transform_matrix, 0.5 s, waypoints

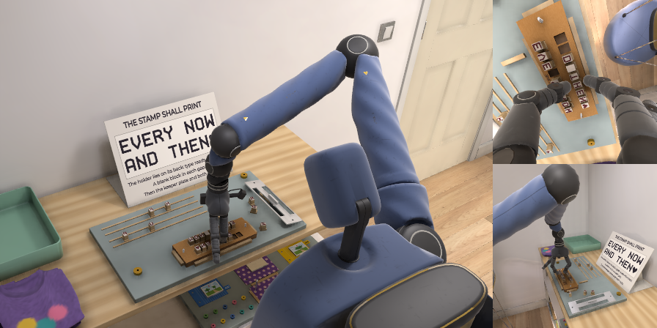R 599 -23 90, 1 0 -100, -93 38 -1, 71, tips 0 -18 177, 15 24 178, -15 126 155. Base. Camera -499 650 1310, 66 -46 -60, -54 -84 6
matrix: -0.376 -0.927 0.011 0.599 -0.927 0.376 0.005 -0.023 -0.008 -0.009 -1.000 0.090; gripper: 0.071; thumb: 0.000 -0.018 0.177; index: 0.015 0.024 0.178; middle: -0.015 0.126 0.155
base: 0.000 0.000 0.000

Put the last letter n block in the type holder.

matrix: 0.295 -0.955 0.008 0.595 -0.955 -0.295 0.001 -0.123 0.001 -0.008 -1.000 0.091; thumb: 0.000 -0.019 0.177; middle: -0.015 0.126 0.156
